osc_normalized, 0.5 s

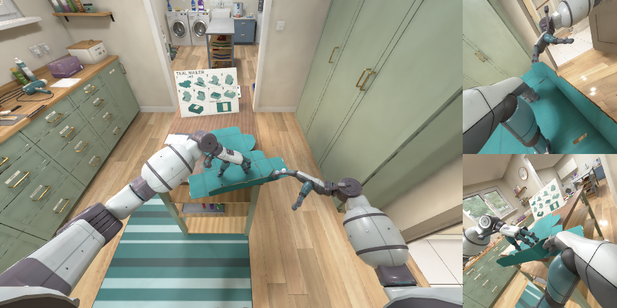R 498 -231 889, -29 87 -40, 95 32 0, 119, tips 21 -29 143, 30 144 145, 5 146 145. L 613 -10 869, 2 -2 -100, -19 98 -2, 119, tips 20 13 152, 29 -126 155, 5 -132 153. Base. Head 0 47. Camera 107 0 1547, 68 0 -73, 0 -100 0

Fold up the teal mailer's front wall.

[0.171, 0.189, 0.039, 0.003, 0.005, -0.123, -1.00, 0.000, 0.000, 0.000, 0.000, 0.000, 0.000, 0.000, 0.000, 0.000, 0.000, 0.000, 0.000, 0.000, 0.000, 0.000, -0.99, 0.000, 0.000, 0.000, 0.000, 0.000, 0.000, 0.000, 0.000, 0.000, 0.000, 0.000, 0.000, 0.000, 0.000]
